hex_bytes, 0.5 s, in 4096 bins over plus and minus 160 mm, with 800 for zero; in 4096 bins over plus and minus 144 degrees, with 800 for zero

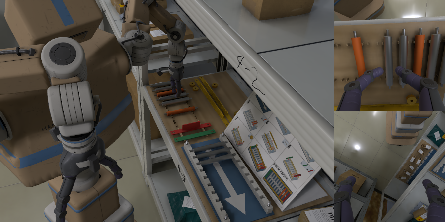R -153 593 451, 0 100 0, 67 0 74, 126, tips 0 -74 146, 0 74 147. L 41 976 1312, 0 100 0, -32 0 95, 22, tips 0 20 146, 0 -19 146. Base. Camera 1046, 0 64 77, 100 0 0

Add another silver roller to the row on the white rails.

8008008008008008000008008008008008008007F5803978800800800D33800800800800800800800800800
